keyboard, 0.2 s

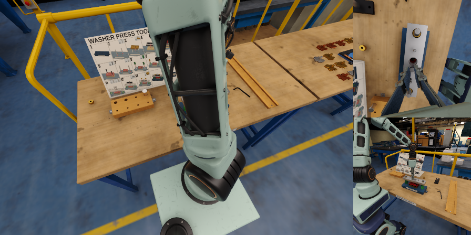R 128 497 453, 0 100 0, 67 0 -74, 14. Base. Camera 626, 0 85 53, 100 0 0

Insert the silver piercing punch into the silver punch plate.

> z10
